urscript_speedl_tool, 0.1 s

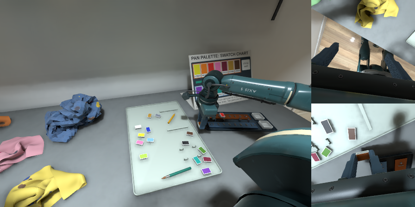R 201 419 426, 0 100 -1, 0 1 100, 29. L -309 194 28, 0 100 0, 87 0 50, 110. Base. Head -30 36. Camera 477, 0 59 81, 100 0 0

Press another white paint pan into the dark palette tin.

speedl(in_tool([-0.208, 0.186, 0.000, 0.00, 0.00, 0.00]), a=5) # right
rq_move(212) # right
speedl(in_tool([0.000, 0.000, 0.000, 0.00, 0.00, 0.00]), a=5) # left
rq_move(0) # left
set_base([0.000, 0.000, 0.00])
set_head([0.00, 0.00])
